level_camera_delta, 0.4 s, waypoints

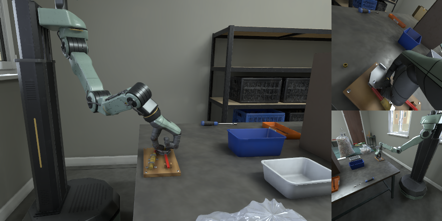R 1 332 754, -8 99 7, 95 5 31, 0, tips 22 44 128, 25 68 130, 8 52 85, -13 48 76. Base. Camera 361, 0 22 98, 100 -1 0

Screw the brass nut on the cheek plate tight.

R497501499494567504500t501506498i501493496m500500495r500500496 B500500500
